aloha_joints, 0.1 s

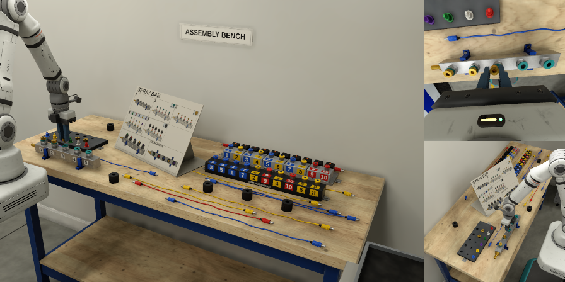R joints -13 18 134 0 28 13, 415 79 103, 0 0 -100, -2 -100 0, 20. Torso joints 547. Base. Camera -716 -1198 741, 82 43 -38, 47 -88 1
[-0.219, 0.313, 2.345, 0.006, 0.485, 0.229, 0.18, 0.547, 0.000, 0.000, 0.000]

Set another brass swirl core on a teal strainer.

[-0.203, 0.304, 2.371, -0.001, 0.473, 0.219, 0.09, 0.547, 0.000, 0.000, 0.000]
